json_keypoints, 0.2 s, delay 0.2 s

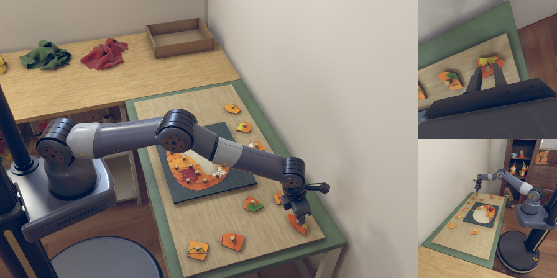R 626 -455 857, 24 -8 -97, -33 -95 0, 27. Base. Camera -31 -985 1915, 38 63 -67, 85 -52 0
{"arm": {"points": [597.3, -445.1, 973.7, 633.2, -432.4, 857.5, 617.9, -476.7, 857.4]}, "base": [0.0, 0.0, 0.000]}

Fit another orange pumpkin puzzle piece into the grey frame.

{"arm": {"points": [598.0, -443.8, 968.7, 633.8, -431.1, 852.5, 618.5, -475.4, 852.4]}, "base": [0.0, 0.1, 0.000]}
